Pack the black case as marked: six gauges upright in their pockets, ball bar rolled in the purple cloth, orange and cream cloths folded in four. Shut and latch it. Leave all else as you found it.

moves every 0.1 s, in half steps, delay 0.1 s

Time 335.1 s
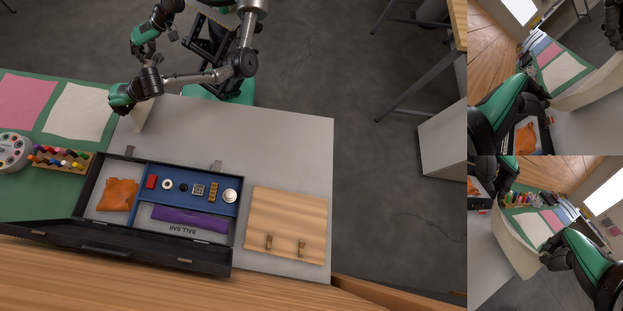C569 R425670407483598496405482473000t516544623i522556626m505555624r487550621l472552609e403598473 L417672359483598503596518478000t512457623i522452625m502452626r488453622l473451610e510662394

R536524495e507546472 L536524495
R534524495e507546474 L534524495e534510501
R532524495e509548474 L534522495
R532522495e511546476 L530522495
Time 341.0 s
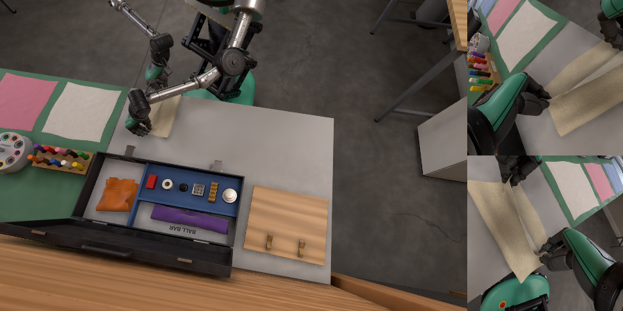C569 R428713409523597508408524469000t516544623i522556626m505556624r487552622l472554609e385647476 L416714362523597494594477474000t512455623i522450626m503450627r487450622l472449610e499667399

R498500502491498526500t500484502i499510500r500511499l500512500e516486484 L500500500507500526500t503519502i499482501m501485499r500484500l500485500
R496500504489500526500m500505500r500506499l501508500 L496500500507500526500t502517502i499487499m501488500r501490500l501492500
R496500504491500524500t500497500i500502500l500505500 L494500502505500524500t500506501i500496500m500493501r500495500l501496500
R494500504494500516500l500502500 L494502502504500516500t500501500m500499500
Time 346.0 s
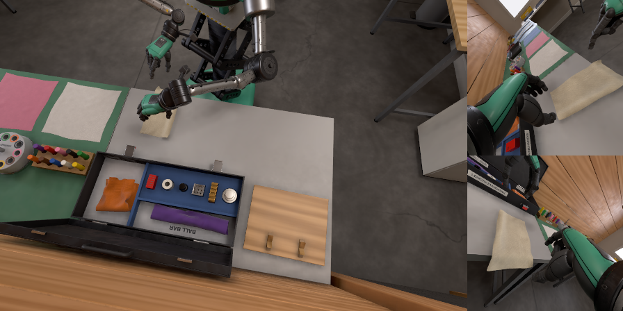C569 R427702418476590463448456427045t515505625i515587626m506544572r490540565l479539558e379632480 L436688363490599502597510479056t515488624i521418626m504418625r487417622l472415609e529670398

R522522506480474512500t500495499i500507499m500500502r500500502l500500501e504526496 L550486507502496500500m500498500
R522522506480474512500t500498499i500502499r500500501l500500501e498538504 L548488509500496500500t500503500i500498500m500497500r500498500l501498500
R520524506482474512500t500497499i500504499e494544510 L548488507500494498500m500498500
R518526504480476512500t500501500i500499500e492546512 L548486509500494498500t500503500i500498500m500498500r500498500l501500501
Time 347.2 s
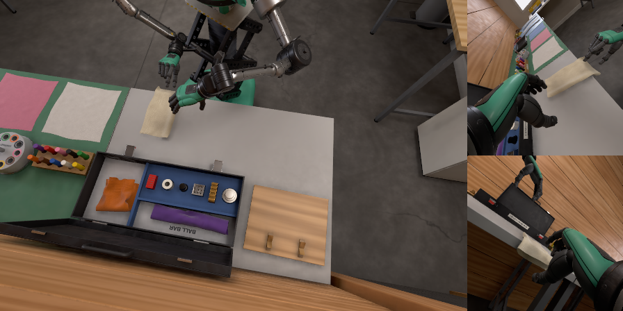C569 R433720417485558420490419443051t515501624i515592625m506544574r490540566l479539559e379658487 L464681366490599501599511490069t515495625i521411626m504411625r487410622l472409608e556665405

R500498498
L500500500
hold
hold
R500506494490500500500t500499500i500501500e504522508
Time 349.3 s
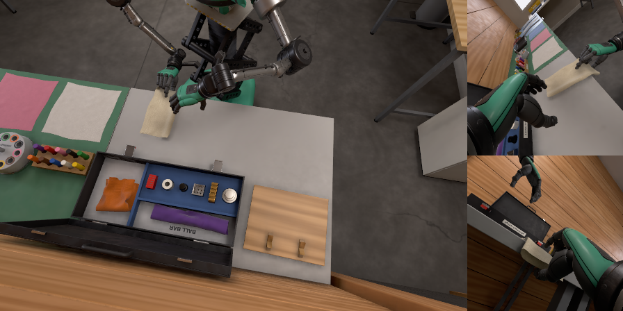C569 R431722405484545412492411456028t515517624i516575625m506544573r490540565l479539559e382672494 L464681366490599502599510490069t515495625i521411626m504411625r487410622l472408608e555665405

R502494516t500504500i500494500m500500501r500501500l501500500
R502494514t500502500i500499500r500501500l501500500
R502494512t500505500i500496500
R502494512t501513498i501488498m500500498r500500498l500501498
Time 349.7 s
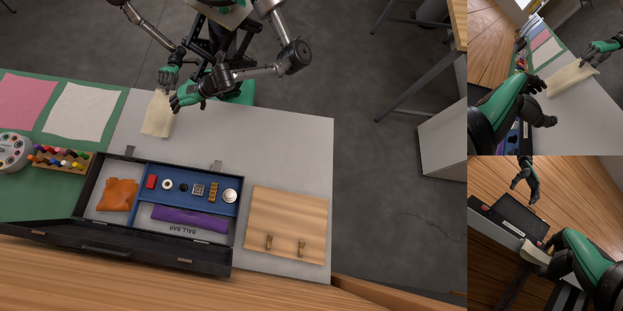C569 R431721408484545412492411456025t515518624i516573625m506544574r490541566l479539559e381672496 L464681366490599502599510490069t515495625i521411626m504411625r487410622l472408608e555665405

R502492510t500504500i500496500m500500501r500499500l499500500
R502492510m500500501l500500501
R502492508t500505499i500495499m500500499r500500499l501500500
R502496508t499500500i499499500m500501500r500500501l501500500
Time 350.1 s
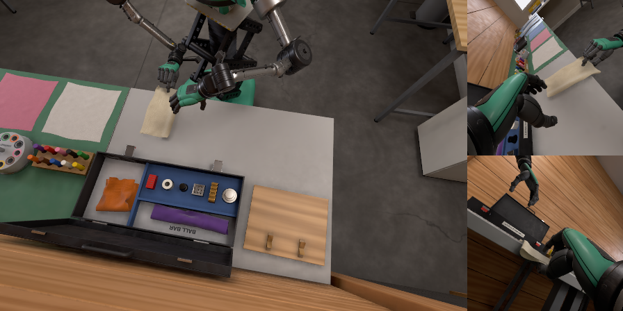C569 R432720410484545412492411456017t516524624i516568625m506543574r490540566l479539559e380672497 L464681366490599502599510490069t515495625i521411626m504411625r487410622l472408608e555665405

R502496506t499503500i499497500m500500501r500500501
R500496506t499502501i499500501r500500501l500500501
R500494504t500500501i500499500
Rt501508498i501491498m500500498r500501498l500500499
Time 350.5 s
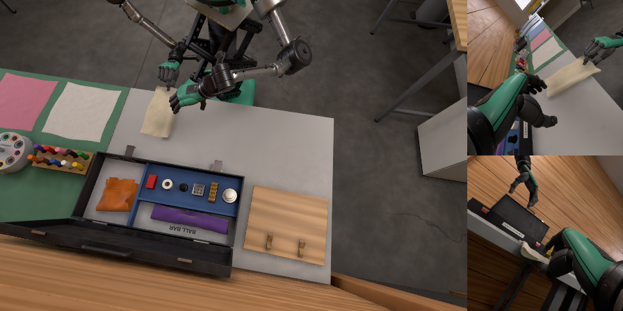C569 R432719411484545412492411456011t515528624i515565625m506543574r490540566l479539560e379672498 L464681366490599502599510490069t515495625i521411626m504411625r487410622l472408608e555665405

R500498500t500502500i500499500m500501500r500501500l500499500
Rt501507499i501495499m500500499r500500499l500500499
Rt499498501i499504501m500500501r500500501l500500501
hold
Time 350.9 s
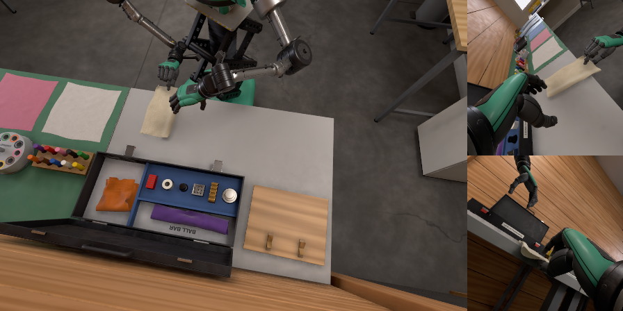C569 R432718411484545412492411456004t515533624i516561625m506544574r490540565l479539559e379672498 L464681366490599502599510490069t515495625i521411626m504411625r487410622l472408608e555665405

Ri499504501
Rt500498500
hold
Rt500504499i500497499l500500499
R500498498t501508498i501493498m500500498r500500498l500500498
R498498496t500504500i500496500m499500500r500499500l501500500
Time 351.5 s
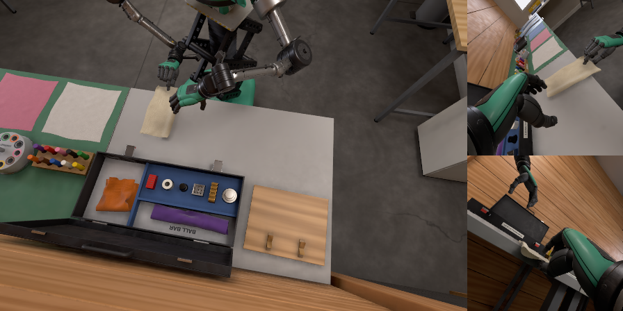C569 R432718411484545412492411456004t515533623i516561625m506544574r490541566l478539559e379672498 L464681366490599502599510490069t515495625i521411626m504411625r487410622l472408608e555665405

R498498496t500501500i500499500m499500500l501500500
R500498498502498500500t501504499i501495499m500500498r500500498l500501498
Rt500498500i500501500m500500501r500501500l500500501
R500498500t500501500i500498500m501500500l500500501
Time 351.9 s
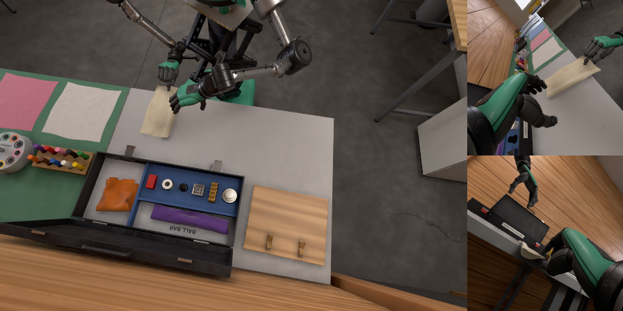C569 R432718411485546412492411455000t516536623i516557624m506544573r490540564l479539558e379671498 L464681366490599502599510490069t515495625i521411626m504411625r487410622l472408608e555665405

Rt499497501i499502501m500500502r500500502
R500498500t500500501
Rt500502500i500498500m499500500r500500499
Rt500501501i500499501m500501500r499500500
Rt500501500i500499500m501500500
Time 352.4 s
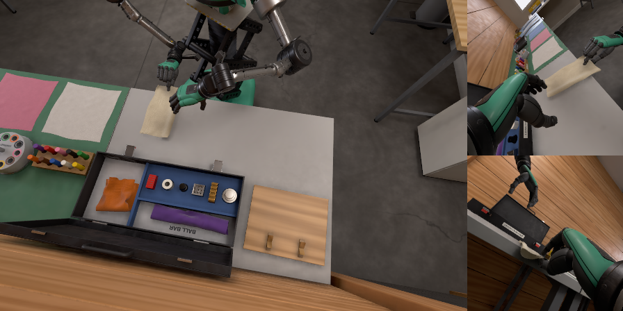C569 R432718411485546412492411455000t515535624i516557625m506544574r490540566l479539560e379671498 L464681366490599502599510490069t515495625i521411626m504411625r487410622l472408608e555665405

Rt500506498i501494498m500500499r500500499l500500499
Rt500501500i500500499m500499500r501500500l501500500
Rt500503501i500498501l501500500
R500498502m500500501r500500501
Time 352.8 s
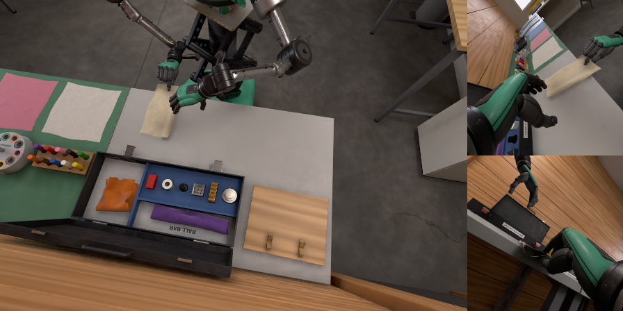C569 R432718411485546412492411455000t515538624i516556625m506543574r491540566l479539559e379671498 L464681366490599502599510490069t515495625i521411626m504411625r487410622l472408608e555665405

Rt500504500i500497500
R500498502t500506500i501494499
Rt500506500
Rt500507499i501493498
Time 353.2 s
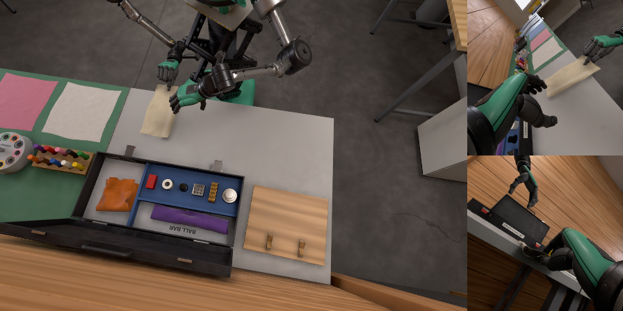C569 R432718411485546412492411455000t515540626i516555626m506544575r490540566l479539559e379671498 L464681366490599502599510490069t515495625i521411626m504411625r487410622l472408608e555665405

Rt500506498i501494498
Rt501509497i502490497m500500498r500500499l500500499
Rt501513495i503485495m500500497r500500497l500500497
Rt501515494i503483494m500500497
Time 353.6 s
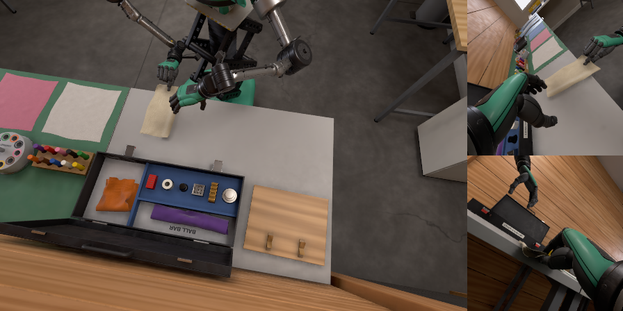C569 R432718411485546412492411455000t516540625i517554626m506544573r490540565l479539558e379671498 L464681366490599502599510490069t515495625i521411626m504411625r487410622l472408608e555665405

Rm500500497r500500497l501500497
Rm500500497r500500497
Rm500500497r500500497l500500498
Rm500500497r500500497l500500498
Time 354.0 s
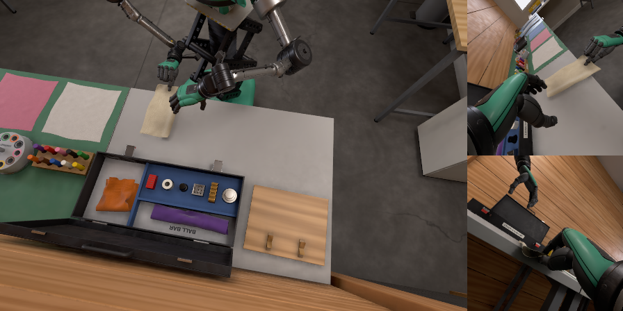C569 R432718411485546412492411455000t516540625i518553626m506544569r490540561l479539555e379671498 L464681366490599502599510490069t515495625i521411626m504411625r487410622l472408608e555665405

Rm500500497r500500497l500500498
Rm500500497l500501498
Rm500500497r500501498l500501498
R500498500m500500497
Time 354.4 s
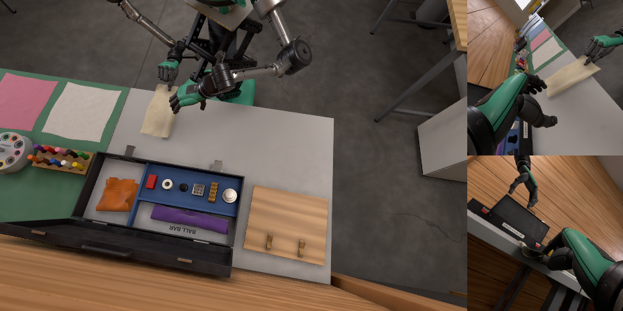C569 R432718411485546412492411455000t516540625i518553626m506544565r491540558l479540552e379671498 L464681366490599502599510490069t515495625i521411626m504411625r487410622l472408608e555665405

R500486498506502500500m500501498r499501499l500501499
R500472496512502498500r499501499e484476500
R498460494518502498500m500501499l500501499e478464500
R498458492520500496500r500501499e476460501
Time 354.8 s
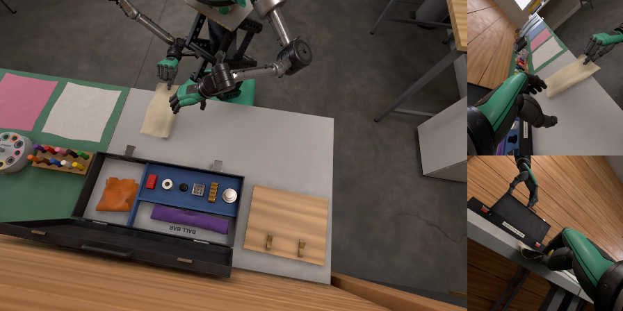C569 R432713410485552416491415449000t517540625i518553626m506545563r490541557l478541551e376667498 L464681366490599502599510490069t515495625i521411626m504411625r487410622l472408608e555665405

R498456492522500496500r500501499e478460504
R496454490524500497500r500502499e478458502
R496450488526500497500e482456500
R496450484526500497500e484454496
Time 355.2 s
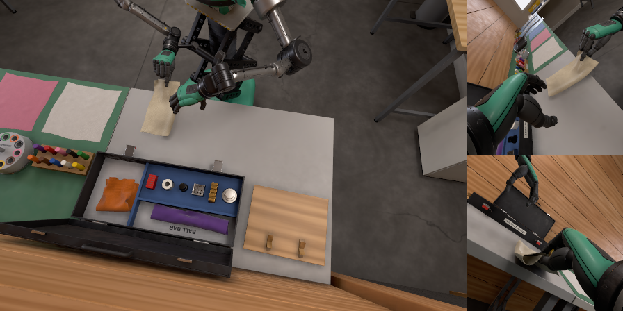C569 R431705409486566426489425435000t517540625i518553626m506545562r490543556l478542551e372659499 L464681366490599502599510490069t515495625i521411626m504411625r487410622l472408608e555665405

R496448480526500497500t500515495e486450494
R496450478526500495500e490448488
R495448474528502495500
R493448470528502495500
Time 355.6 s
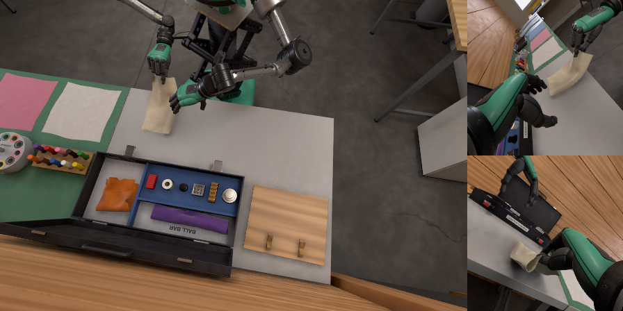C569 R430695405489578439486438423000t517541625i518554626m506545562r490543556l478542551e369648497 L464681366490599502599510490069t515495625i521411626m504411625r487410622l472408608e555665405

R491446464530500497500
R491446462530500497500e504434478
R491446462530500495500e509432476
R491446464528500495500e510436478
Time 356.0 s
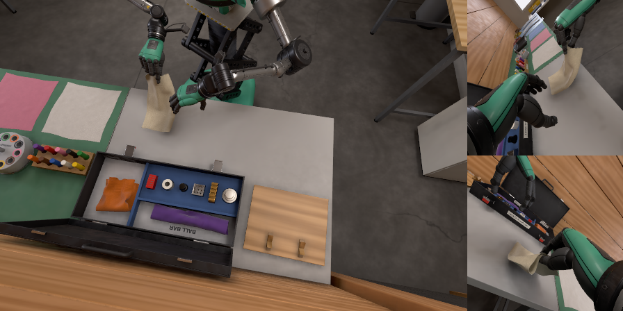C569 R429685398491589456485455412000t516541625i518554626m506545562r490543556l478542551e370636493 L464681366490599502599510490069t515495625i521411626m504411625r487410622l472408608e555665405

R491446466528500495500e514442478
R489442466528502495500
R487440464528504495500
R485442464528504495500
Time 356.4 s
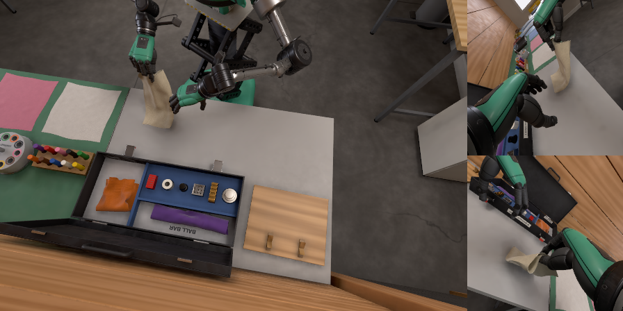C569 R427674392495596474483474405000t516541625i518554626m506545562r490543556l478542551e373625488 L464681366490599502599510490069t515495625i521411626m504411625r487410622l472408608e555665405

R485442464528506495500
R483442468528506495500
R483444474524508497500
R482448480520508496500
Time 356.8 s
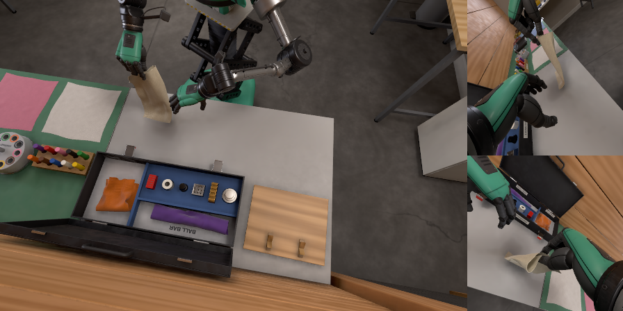C569 R424663386498600493478492403000t516541625i518554627m506545562r490543556l478542551e379618483 L464681366490599502599510490069t515495625i521411626m504411625r487410622l472408608e555665405

R482452490514508496500e520474486
R480454496512508496500e514476494
R476458501510510498500e510478498
R474460503508510498500e508480498
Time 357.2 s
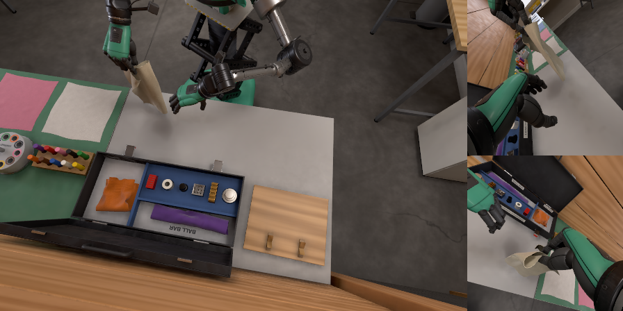C569 R420654385500600502473502404000t516541625i518554627m506545562r490543556l478542551e382614481 L464681366490599502599510490069t515495625i521411626m504411625r487410622l472408608e555664405

R470464507508512498500
R466466507506512498500
R462468509506512498500
R464470511506512498500
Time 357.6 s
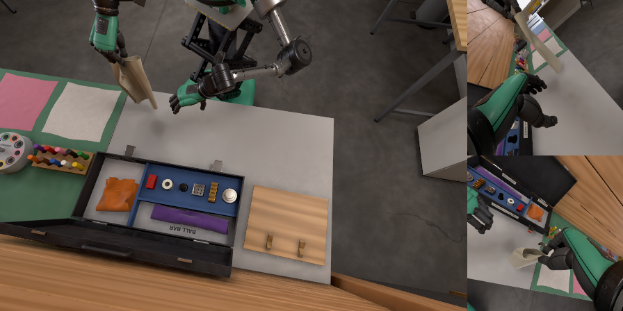C569 R413647386502600507465507406000t516541625i518554627m506545562r490543556l478542551e382611482 L464681366490599502599510490069t515495625i521411626m504411625r487410622l472408608e555665405

R464472513504514500500
R466476515502514500500
R466478517502512500500
R470480515502510500500
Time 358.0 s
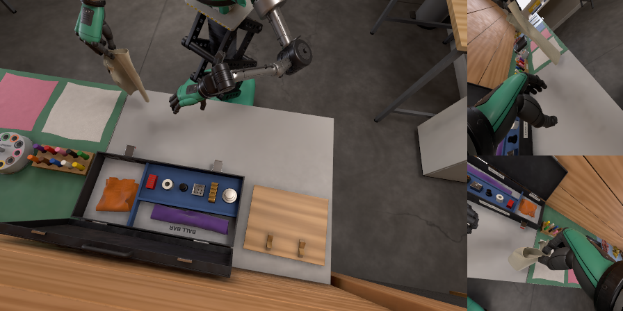C569 R406642389503600509457509410000t516541625i518554627m506545562r490543556l478542551e381609484 L464681366490599502599510490069t515495625i521411626m504411625r487410622l472408608e555665405

R482488512
R494496504500502500500
hold
hold
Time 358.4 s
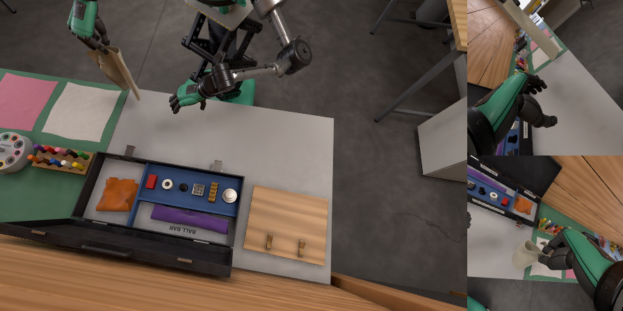C569 R404640391504600509455510411000t516541625i518554627m506545562r490543556l478542551e380608485 L464681366490599502599510490069t515495625i521411626m504411625r487410622l472408608e555665405

hold
hold
hold
hold
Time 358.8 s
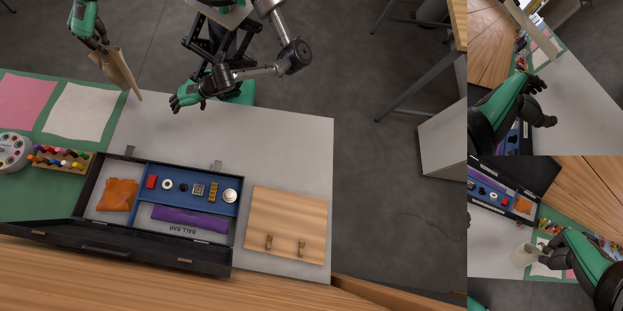C569 R404640391504600509455510411000t516541625i518554627m506545562r490543556l478542551e380608485 L464681366490599502599510490069t515495625i521411626m504411625r487410622l472408608e555665405

hold
hold
hold
hold
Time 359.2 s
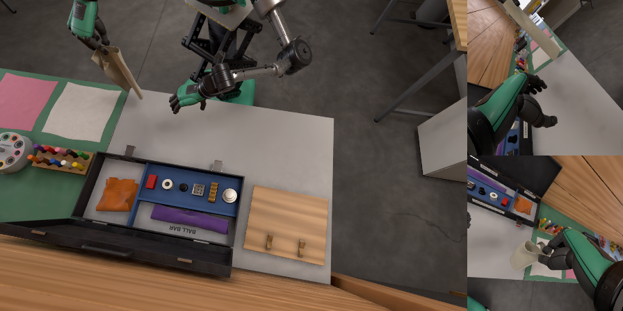C569 R404640391504600509455510411000t516541625i518554627m506545562r490543556l478542551e380608485 L464681366490599502599510490069t515495625i521411626m504411625r487410622l472408608e555665405

hold
hold
hold
hold
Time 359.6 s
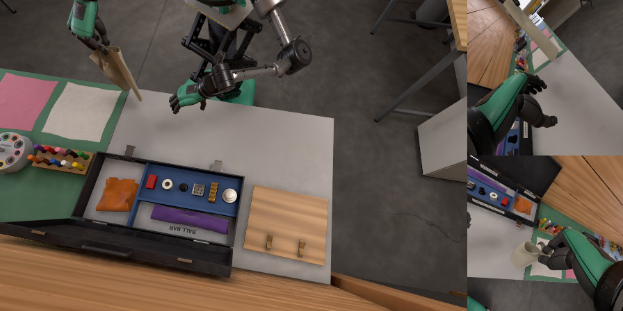C569 R404640391504600509455510411000t516541625i518554627m506545562r490543556l478542551e380608485 L464681366490599502599510490069t515495625i521411626m504411625r487410622l472408608e555665405

hold
hold
hold
hold
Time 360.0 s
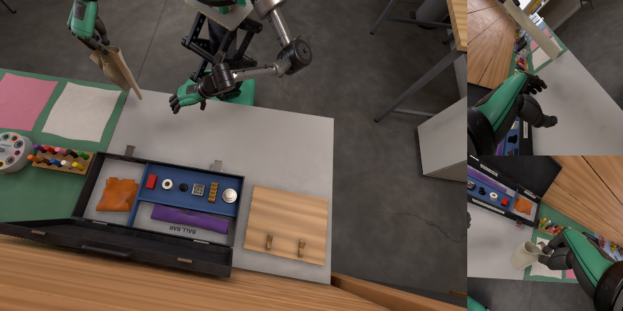C569 R404640391504600509455510411000t516541625i518554627m506545562r490543556l478542551e380608485 L464681366490599502599510490069t515495625i521411626m504411625r487410622l472408608e555665405

hold
hold
hold
hold
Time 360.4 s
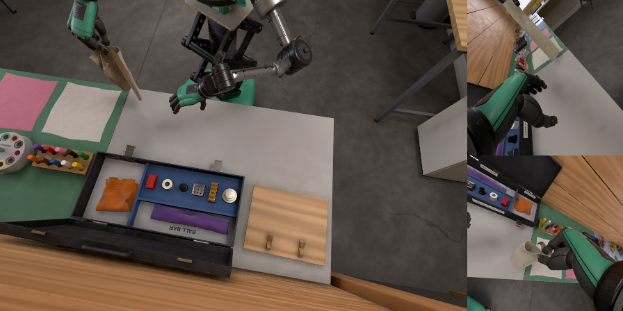C569 R404640391504600509455510411000t516541625i518554627m506545562r490543556l478542551e380608485 L464681366490599502599510490069t515495625i521411626m504411625r487410622l472408608e555665405

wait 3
B502501503
B506502509
B513504519
B519506529
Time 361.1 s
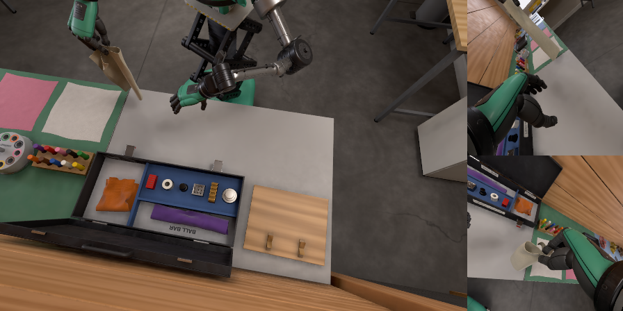C569 R405640389503600509456509411000t516541625i518554627m506545562r490543556l478542551e380608481 L465681365490599501599510491069t515495625i521411626m504411625r487410622l472408608e557665405

B525508538
B530510545
B534512552
B537514558
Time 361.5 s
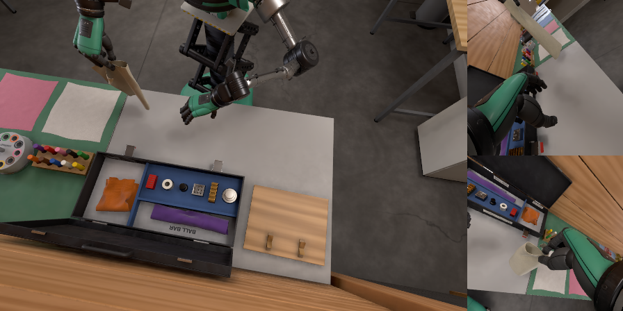C569 R415640370503600509466509406000t516541625i518554627m506545562r490543556l478542551e380609457 L477681353490599500599510502069t515495625i521411626m504411625r487410622l472408608e565665403

B539514561
B540514563
B540515563
B540515562
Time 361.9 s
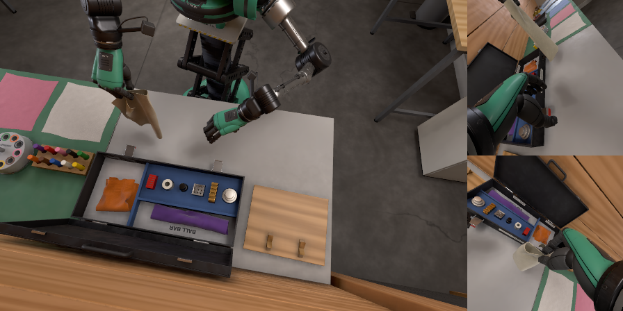C569 R434641344501600510483510402000t516541625i518554627m506545562r490543556l478542551e385609423 L498681338490599499598510519069t515495625i521411626m504411625r487410622l472408608e576665402

B538514559
L502500502 B535512554
B530511548
B526509540
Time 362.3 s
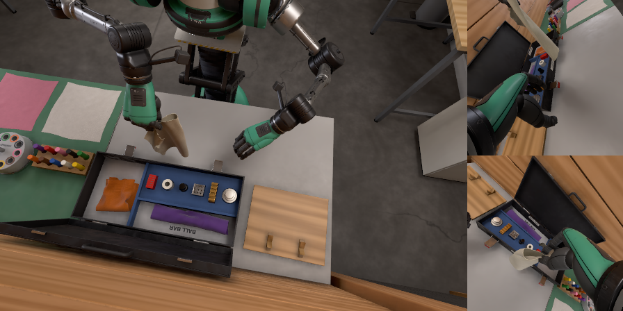C569 R456641322499600510499510400000t516541625i518554627m506545562r490543556l478542551e394608394 L520682327490599497593510534069t515495625i521411626m504411625r487410622l472408608e587665403

B520507532
B515504523
B508502513
hold
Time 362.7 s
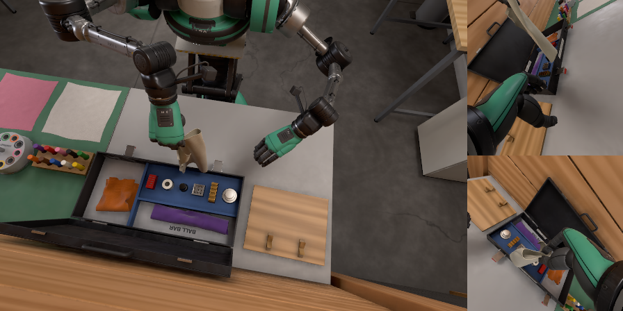C569 R469641313498600510507510401000t516541625i518554627m506545562r490543556l478542551e400608382 L532681323490599496590510542069t515495625i521411626m504411625r487410622l472408608e591665404

hold
hold
R500498502
hold
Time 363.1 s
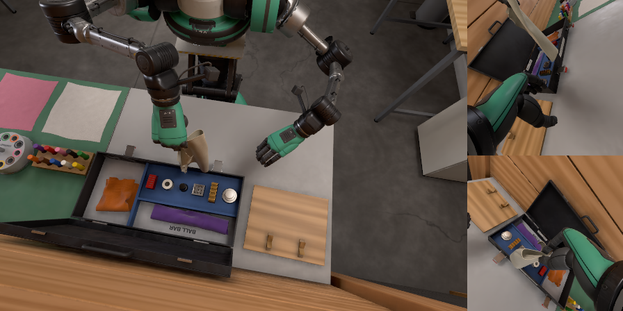C569 R469640314499600509507509401000t516541625i518554627m506545562r490543556l478542551e400608382 L532681324490599496590510542069t515495625i521411626m504411625r487410622l472408608e591665404

hold
hold
hold
hold
